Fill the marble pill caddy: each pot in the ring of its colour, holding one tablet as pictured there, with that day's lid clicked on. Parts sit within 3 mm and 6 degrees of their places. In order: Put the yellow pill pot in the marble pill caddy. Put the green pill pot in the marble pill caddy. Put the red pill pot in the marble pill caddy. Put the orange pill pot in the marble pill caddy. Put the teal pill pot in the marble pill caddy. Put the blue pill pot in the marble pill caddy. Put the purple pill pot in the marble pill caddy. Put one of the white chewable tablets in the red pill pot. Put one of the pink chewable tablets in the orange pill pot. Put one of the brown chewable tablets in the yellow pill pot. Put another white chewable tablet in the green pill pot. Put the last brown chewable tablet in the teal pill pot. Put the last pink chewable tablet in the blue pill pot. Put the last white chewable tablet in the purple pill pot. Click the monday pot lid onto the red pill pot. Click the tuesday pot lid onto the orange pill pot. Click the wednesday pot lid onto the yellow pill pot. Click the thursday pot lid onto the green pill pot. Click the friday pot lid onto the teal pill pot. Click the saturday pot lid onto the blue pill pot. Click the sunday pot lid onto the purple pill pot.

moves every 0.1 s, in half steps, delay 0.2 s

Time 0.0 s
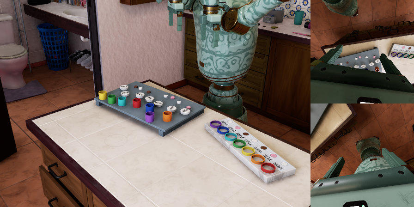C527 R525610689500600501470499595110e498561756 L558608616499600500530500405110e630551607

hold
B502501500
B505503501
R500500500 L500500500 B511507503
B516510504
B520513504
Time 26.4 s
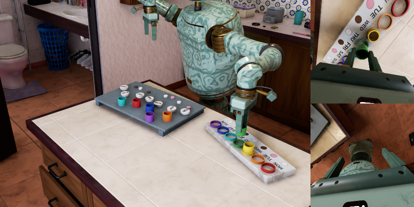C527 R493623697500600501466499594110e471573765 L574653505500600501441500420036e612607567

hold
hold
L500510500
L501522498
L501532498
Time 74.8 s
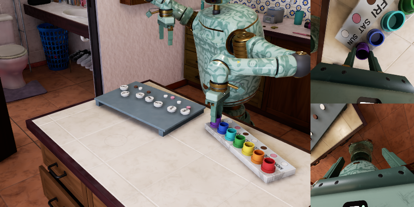C527 R513623673500600501466499594110e491573742 L558663540500600500440500420035e630608543

hold
hold
L500500500500500500510
hold
hold
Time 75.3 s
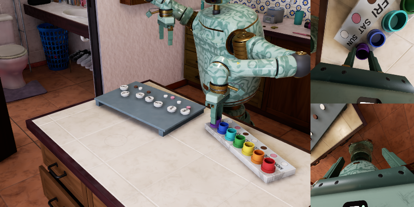C527 R513623673500600501466499594110e491573742 L558665540500600500440500420035e630608543

hold
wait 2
L501484503
L497470505
L484460524
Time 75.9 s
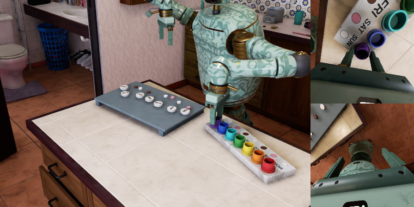C527 R513623673500600501466499594110e491573742 L558665540500600500440500420045e630608543

L468460545500500500489
L453472566
L445488578
L443500583
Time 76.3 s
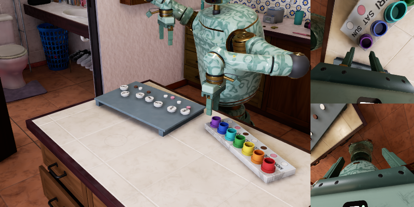C527 R513623673500600501466499594110e491573742 L555657545500600500440500420043e627608541

L443504583e414516481
L443506583
L444506582
L448510577
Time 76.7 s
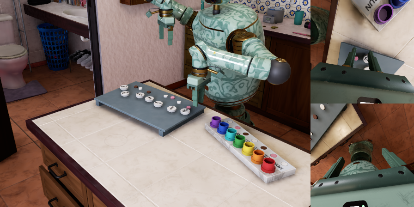C527 R513623673500600501466499594110e491573742 L541656564500600500440500420034e609612536

L451510570
L460508556
L470506545
L478504532
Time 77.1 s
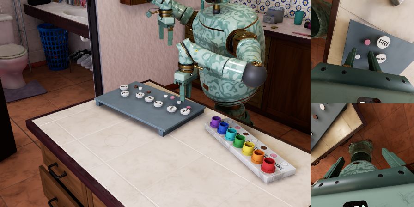C527 R513623673500600501466499594110e491573742 L529659580501600499440500420034e588615536

L486502520
L493500510
hold
hold
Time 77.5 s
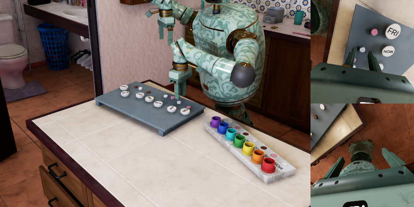C527 R513623673500600501466499594110e491573742 L525660586500600500440500420034e579616538

hold
L500508500
L497518501
L498524499
L500524500
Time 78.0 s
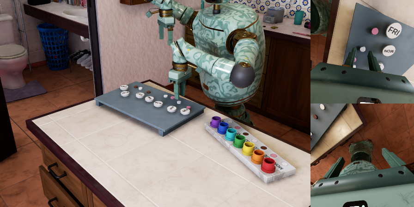C527 R513623673500600501466499594110e491573742 L525660586500600500440500420034e578616539

L500518500
L500512500
hold
L502500501
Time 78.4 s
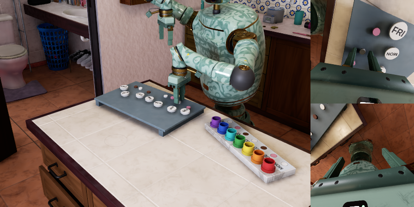C527 R513623673500600501466499594110e491573742 L524665586500600500440500420034e579619539

L502500501500500500481
hold
hold
hold
